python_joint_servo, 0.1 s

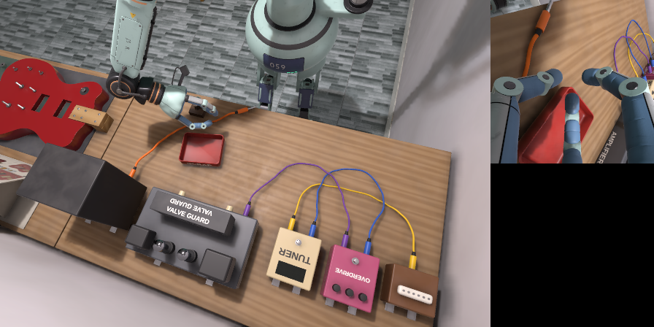R joints 42 44 94 -143 -84 82, 367 -166 85, -7 79 -61, 85 37 38, 26, tips 0 -21 147, 18 10 147, -18 10 147. Torso joints 284. Base. Camera 756 121 811, -33 -19 -93, -23 97 -12
arm.servo_j([0.727, 0.774, 1.634, -2.499, -1.462, 1.439])
arm.gripper.move(0.026)
arm.move_thumb(0.000, -0.021, 0.147)
arm.move_index(0.018, 0.010, 0.147)
arm.move_middle(-0.018, 0.010, 0.147)
torso.move(0.284)
base.move(0.000, 0.000, 0.000)

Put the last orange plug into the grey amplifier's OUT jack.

arm.servo_j([0.690, 0.780, 1.607, -2.599, -1.491, 1.374])
arm.move_index(0.019, 0.010, 0.147)
